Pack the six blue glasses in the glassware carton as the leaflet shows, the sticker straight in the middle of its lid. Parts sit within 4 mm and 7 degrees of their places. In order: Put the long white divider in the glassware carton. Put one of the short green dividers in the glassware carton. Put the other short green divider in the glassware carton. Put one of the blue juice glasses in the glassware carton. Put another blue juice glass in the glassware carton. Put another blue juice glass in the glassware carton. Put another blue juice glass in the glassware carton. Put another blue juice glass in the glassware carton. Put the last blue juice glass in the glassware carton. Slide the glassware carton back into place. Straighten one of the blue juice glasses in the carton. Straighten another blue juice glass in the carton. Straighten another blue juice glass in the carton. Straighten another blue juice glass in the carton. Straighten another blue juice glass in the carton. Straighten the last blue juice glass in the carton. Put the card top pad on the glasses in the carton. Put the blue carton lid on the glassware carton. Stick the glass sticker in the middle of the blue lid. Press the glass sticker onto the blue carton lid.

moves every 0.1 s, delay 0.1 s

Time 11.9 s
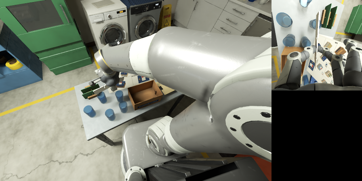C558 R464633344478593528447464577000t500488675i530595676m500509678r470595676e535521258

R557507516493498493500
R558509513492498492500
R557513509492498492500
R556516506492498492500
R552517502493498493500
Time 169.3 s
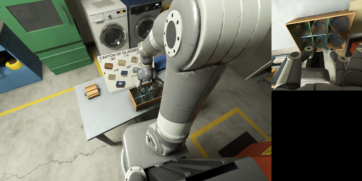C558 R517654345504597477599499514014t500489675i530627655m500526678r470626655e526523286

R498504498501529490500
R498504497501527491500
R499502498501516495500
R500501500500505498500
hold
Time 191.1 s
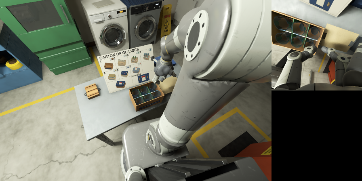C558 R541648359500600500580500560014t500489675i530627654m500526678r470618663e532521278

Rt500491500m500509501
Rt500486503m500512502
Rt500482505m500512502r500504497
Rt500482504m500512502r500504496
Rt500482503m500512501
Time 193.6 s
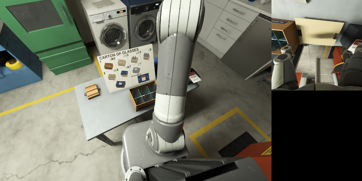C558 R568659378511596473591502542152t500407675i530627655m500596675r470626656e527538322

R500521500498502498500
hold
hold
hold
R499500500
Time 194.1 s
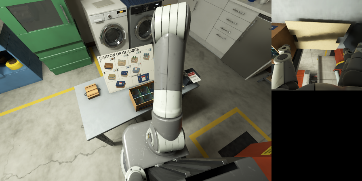C558 R569669378513594468592500539152t500400672i530627655m500601673r470626656e526543330

hold
R500502500
R500512500
R500522500500499500500
R500523501
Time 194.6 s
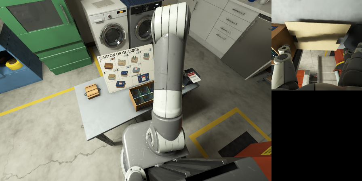C558 R569671378513594468592500539152t500400672i530627655m500601673r470626656e526544331

R500518501
R500514500
R500512499
R500507499
R500502500
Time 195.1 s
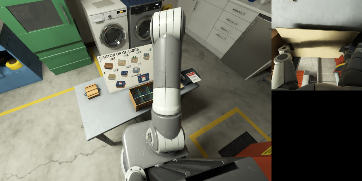C558 R568681378513594468592500540152t500400672i530627655m500601673r470626656e526549336

hold
hold
Rt500510504m500491504
hold
Rt500508503m500491503
Rm500493502
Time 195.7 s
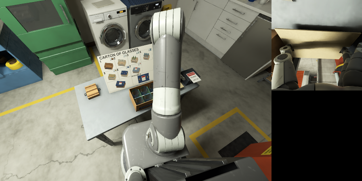C558 R568682378514594468592500540152t500407675i530627655m500595676r470626656e526549336

Rt500504501m500492502
Rt500506502m500488504
Rt500508503m500485505
Rt500510504m500483506
Rt500512505m500483506
Rt500514505m500483505
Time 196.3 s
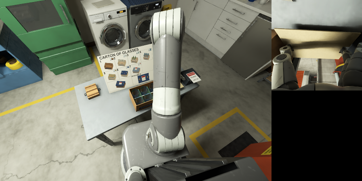C558 R568682378514594468592500540152t500407675i530627655m500592677r470626656e526549336

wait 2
R500493500
R501484500
R502478498
R503475496500501500500
R505468494
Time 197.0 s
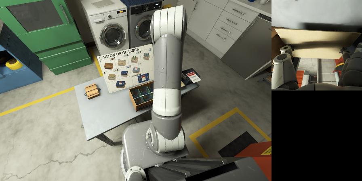C558 R569676378513594469592500540152t500409676i530627655m500592676r470626656e526546333

R506460491
R502455488
R495455487
R480468485
R465484483
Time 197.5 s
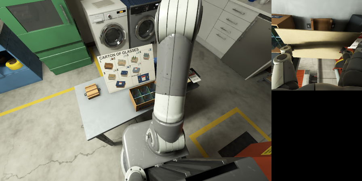C558 R570654372513594469592500539152t500409676i530627655m500592676r470626656e527535318

R457497482
R454504481499501500500
R455506479499501500500
R456505478
R456504476
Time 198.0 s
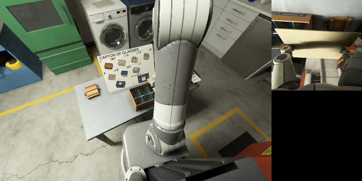C558 R548652362514594469592499538152t500409676i530627655m500593676r470626655e522529305

R457504475
R461503476
R465503478
R473502483
R481501488
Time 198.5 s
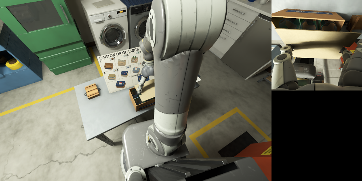C558 R525654349514594469592499538152t500409676i530627655m500593676r470626655e520525295

R490500494
R497500498500501500500
hold
R501500500499500501500
hold
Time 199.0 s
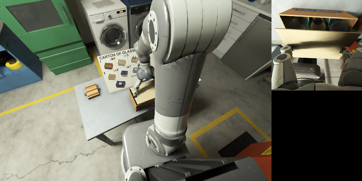C558 R520654346514594469593499537152t500409676i530627655m500593676r470626655e520525293

hold
R498507505495500502500
R496514510490500504500
R496515510492500503500
R498510504497500501500
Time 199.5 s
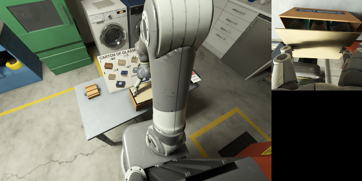C558 R519657348510591461593506537152t500409676i530627655m500593676r470626655e517528301

R499507500
R500507501
R501505503
R502502503
R501502502502500500500
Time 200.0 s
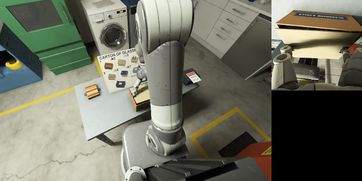C558 R519662349509590458593508537152t500409676i530627655m500593676r470626655e514531306

R500503501503500501500
R500503499504500501500
R501503499504501500500
hold
hold
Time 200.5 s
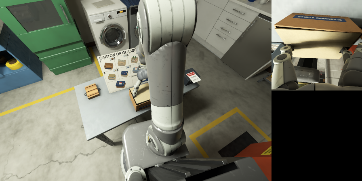C558 R519663350509593463593506537152t500409676i530627655m500593676r470626655e515530305

hold
hold
Rt500491497m500505498
Rt500492497m500507497
Rm500509496
Rt500497498m500505498
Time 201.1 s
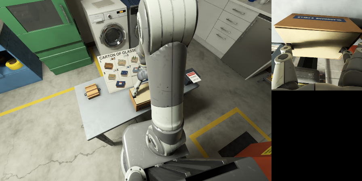C558 R519663350509593463593506537152t500403674i530627655m500594675r470626655e515530305

Rt500500499m500505498
R501500500t500501500
Rt500502501m500504499
hold
Rm500503499
Rm500502498
Rm500504497
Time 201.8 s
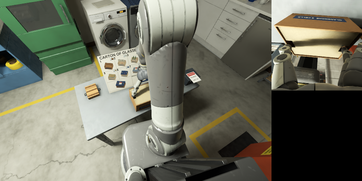C558 R519663350509593463593506537152t500403674i530627655m500596676r470626655e515530305

Rm500506495
Rm500505496
R500497500
R501493500m500505498
R501491500m500500501
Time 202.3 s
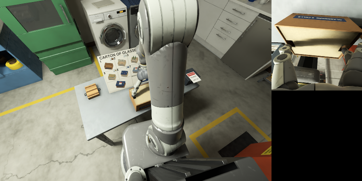C558 R519662349508593463593506537152t500403674i530627655m500596673r470626655e515529304

R500490500m500494504
R500486500m500494504
R500481500m500497502
R500480500m500502500
R500482500m500503499
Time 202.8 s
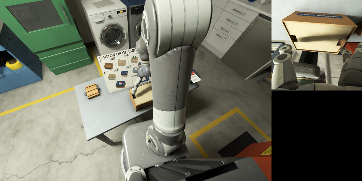C558 R519654350509593464593506537152t500403674i530627655m500592677r470626655e518527300

R500489501
Rm500501500
Rm500501500
hold
hold
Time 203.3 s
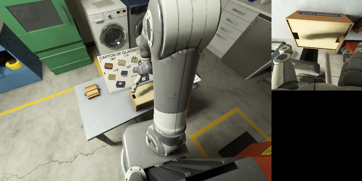C558 R519651350509593463593506537152t500403674i530627655m500596676r470626655e519526297

Rt500497498i500499501m500504498r500499501
Rt500488492i500501499m500511493r500497502
Rt500483488i500498501m500513492r500498501
Rt500483487i500494503m500518487r500495503
Rt500485488i500496502r500495503
Rt500491491m500510492r500496502
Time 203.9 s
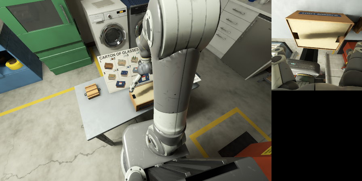C558 R519651350509593463593506537152t500387663i530621660m500612665r470622659e519526297

Ri500498500
Rt500498497
R502500500500499501500t500505505i500493504m500495503r500495503
R512500506503494503500t500511511i500487509m500487509r500487509
R524500514507489505500t500511510i500487509m500487509r500487509
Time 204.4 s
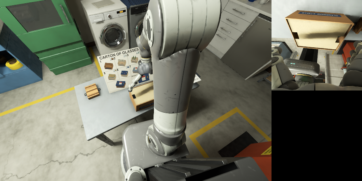C558 R520651350508593464592507539152t500383658i530616662m500616662r470616662e519526297

R533499524512485506500t500514510i500489507m500490507r500490507
R536499532517481506500i500492505m500492505r500492505
R534499538521479504500t500505503i500497501m500497501r500497501
R531499541522478502500t500511506i500494503m500494503r500493503
R529499545521477501500t500501500i500499500m500499501r500498501
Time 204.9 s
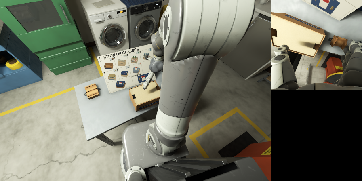C558 R537651367506600494573500568152t500397669i530602671m500602671r470602671e526524292

R529500548521476500500t500510505i500495503m500494504r500494504
R529500552518475498500t500518508i500490505m500489505r500489505
R528500555513474497500t500525510i500487506m500486506r500486506
R526502558507474497500t500493497i500503499m500502499r500502499
R525504559502475497500t500484493m500509496r500509496
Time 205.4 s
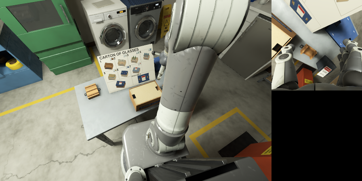C558 R553651395502597525534476591149t500417678i530591676m500590677r470589677e530526298

R522507556497476498500r500510496
R518509552493478499500
R514512547491480500500
R510514541491483501500
R507515537492484502500
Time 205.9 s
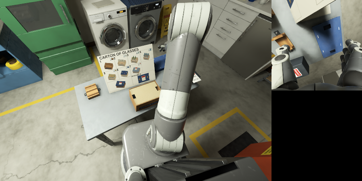C558 R563656423495599513492487599152t500398670i530599673m500600672r470600673e537541327

R505516535493485502500
R503519531493486502500
R501520528494487503500
R499521526496487503500
R498520522498489502500
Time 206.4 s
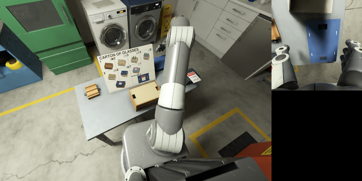C558 R565666440489599496466500594152t500398670i530600672m500600672r470600673e546568350

R496517515500491502500
R498508507
R500501502
hold
hold
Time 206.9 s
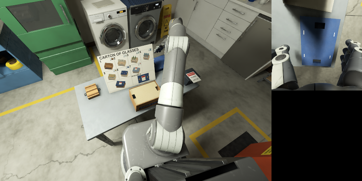C558 R564671445488599494456500590152t500398670i530600672m500600672r470600673e548582356

hold
R501510503
R502520506500501500500
R502523506
R502519504500501500500
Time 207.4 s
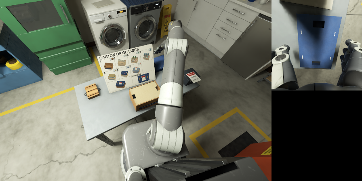C558 R564677447488599493457501590152t500398670i530600672m500600672r470600673e549586357

R501516501
R500516501
R500515500
R500512500
R500506500
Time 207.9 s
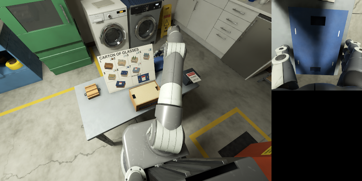C558 R565686448488599493457501590152t500398670i530600672m500600672r470600673e549592359

hold
hold
Rt500505503i500497502m500497502r500496502
Rt500513506i500489506m500489506r500488506
Rr500489505
Rt500510504i500490504m500489504r500490504
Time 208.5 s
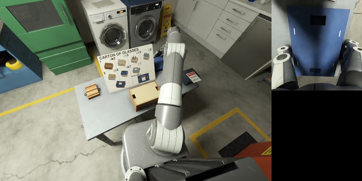C558 R565687448488599494457500590152t500404674i530594676m500594676r470593676e550593360

Rt500504501i500490501m500490501r500489501
Rt500502500i500488500m500488500r500487500
Rt500490496i500492500m500501500r500501500
Rt500498500i500502501m500501501r500502501
Rt500508504i500503501m500498502r500498502
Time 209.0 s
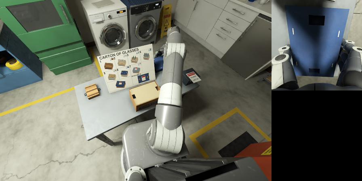C558 R565687448488599494457500590152t500404673i530581678m500584678r470584678e549593360

Rt500518508i500491502m500487502r500487502
Rt500516507
hold
R500499499i500493501
R501492499
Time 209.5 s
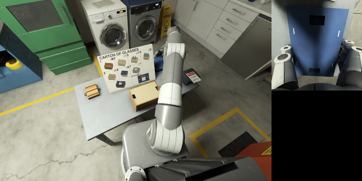C558 R565687448488599493457501590150t500407676i530580678m500580679r470580678e549593360

R502484498
R507479490500501500500
R512477480
R517474470
R519471463499501500500
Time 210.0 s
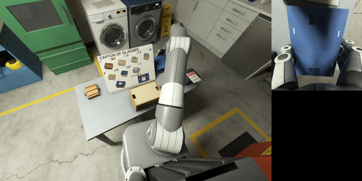C558 R569677441488599494458501591150t500407676i530580678m500580678r470580678e550583356

R519469460498501500500e501457476
R517469459e499460475
R514469458498500501500
R511469456498501501500
R504471455498501500500
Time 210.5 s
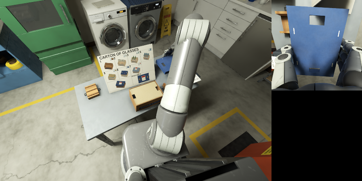C558 R578660419487599493459501591150t500407676i530580678m500580678r470580678e551558341

R494473456497500500500
R479479460497500500500
R466487465
R457494469498501500500
R453498472497501500500t500513505
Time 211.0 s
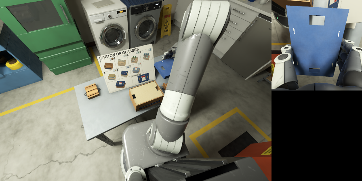C558 R568650397487599491460503592150t500407676i530580678m500580678r470580678e545539323

R452500475
R452501476498500501500
R451502476498501501500
R451503476
R452504477
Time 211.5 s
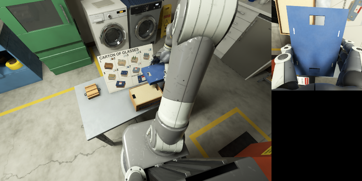C558 R541650383486598488462506592150t500407676i530580678m500580678r470580678e535531310

R452504477498500501500
R455504479
R460504482
R469503486499501501500
R480502490
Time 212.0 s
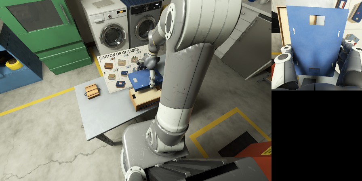C558 R517653372486598486462507592150t500407676i530580678m500580678r470580678e529527302

R490501495
hold
Rt500512504i500492502
hold
R501500499
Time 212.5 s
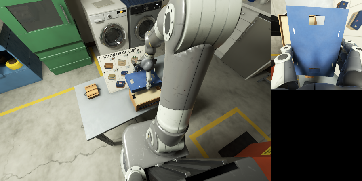C558 R513653370485598486463508593150t500407676i530580678m500580678r470580678e528526300

R504500490
R507501481499499500500
R509501476
R510501475
R510501475499500499500
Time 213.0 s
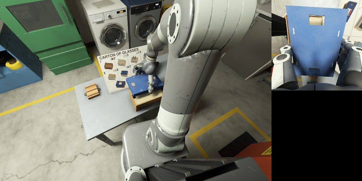C558 R516654361485598485462508592150t500407675i530580678m500580678r470580678e529525295

R509502476
R506505482499499500500
R504507489
R502509496499500500500
R500509498
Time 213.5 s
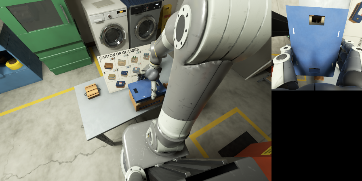C558 R520656352486598484461509592150t500407675i530580678m500580678r470580678e530523289

R499506498
R498503496
R498501495
R498500495
R499501496502500499500t500511505m500491502r500491502
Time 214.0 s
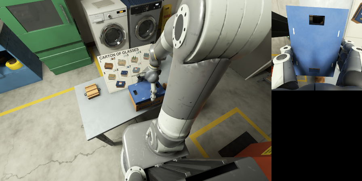C558 R519659350486598484462510592150t500407675i530580678m500580678r470580678e530523290

R499503496503500499500
R499504497504500499500
R499505497504500499500
R499505498504500499500
R499504498
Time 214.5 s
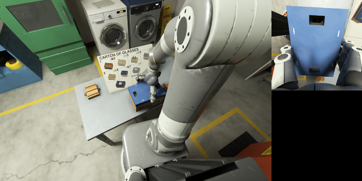C558 R519661349488599490462504592150t500406675i530580678m500580678r470580678e530522286

R500505499501500500500
R500506500
R500508500
R500509500
R500508501
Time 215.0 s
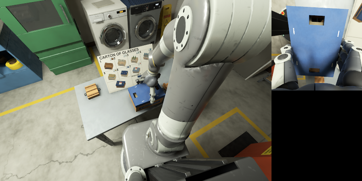C558 R519664349488599492462503592151t500406675i530580678m500580679r470580678e530523287

R501507501
hold
R500501500
hold
hold
Rt500509503i500495501m500494501r500494501
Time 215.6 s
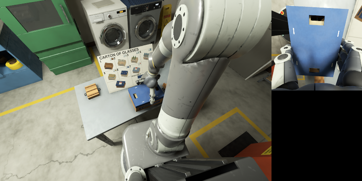C558 R519667349488599492462503592151t500406675i530580678m500580679r470580678e530523290

Rt500503501i500498500m500498500r500498500
Rt500499500i500501500m500501500r500501500
Rt500498499i500502500m500502500r500502500
Rt500498499i500504501m500503501r500503501
Rt500497498i500504501m500504501r500504501
Rt500492495i500513497m500513497r500514497
Rt500495496m500512496
Rt500499499
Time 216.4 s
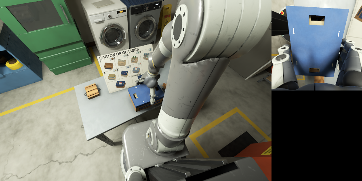C558 R519667349488599492462503592152t500399671i530590677m500590677r470591677e530523290

Rt500503501i500504498m500504498
Rt500503502r500501499
hold
hold
hold
